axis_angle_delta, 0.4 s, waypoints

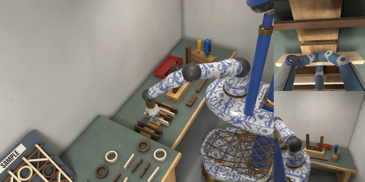R 464 319 35, -1 -12 -99, 84 -54 5, 6, tips 0 -10 145, 7 2 144, -14 9 146. Base. Camera -239 1208 1395, 49 -53 -69, -82 -55 -15

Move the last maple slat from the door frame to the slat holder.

position: 0.0 0.0 0.0; gripper: 1.1; thumb: 0.0 -0.3 0.0; index: 0.3 0.1 0.0; middle: -0.3 0.2 0.0
base: 0.0 0.0 0.0
